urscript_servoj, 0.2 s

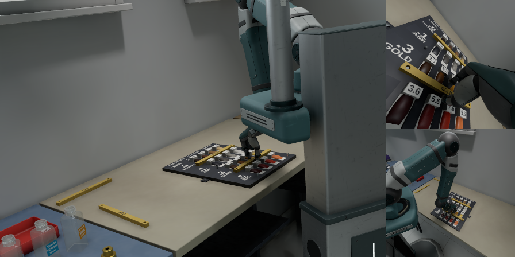R joints -4 56 139 -53 -15, 419 30 31, 4 -15 -99, 96 27 0, 12, tips 15 28 125, 15 66 126, 7 44 70. Torso joints 799. Base. Camera -978 708 582, 92 -31 -26, -34 -93 -11
servoj([-0.0655, 0.9779, 2.4301, -0.9309, -0.2592])
rq_move(224)
set_thumb([0.015, 0.028, 0.125])
set_index([0.015, 0.066, 0.126])
set_middle([0.007, 0.044, 0.070])
set_torso([0.799])
set_base([0.000, 0.000, 0.0000])

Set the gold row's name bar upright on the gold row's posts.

servoj([-0.0662, 0.9536, 2.4431, -0.9198, -0.2585])
rq_move(221)
set_thumb([0.015, 0.027, 0.125])
set_index([0.015, 0.067, 0.126])
set_middle([0.006, 0.044, 0.071])
set_base([0.000, 0.000, -0.0002])
